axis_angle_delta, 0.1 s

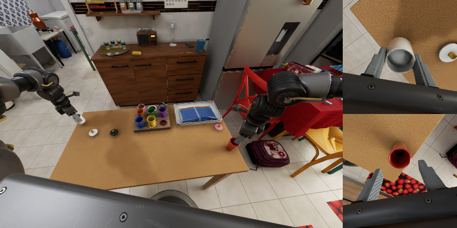R 457 -276 138, 0 0 -100, 87 -49 0, 66. L 483 668 69, 0 -1 -100, -49 -87 1, 48. Base. Camera 127 13 632, 64 10 -76, 15 -99 0

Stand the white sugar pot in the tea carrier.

right position: 0.0 0.0 0.0
left position: 0.0 -0.1 3.4; rotation: -0.52 0.55 -0.65 0.1; gripper: 4.2
base: 0.0 0.0 0.0
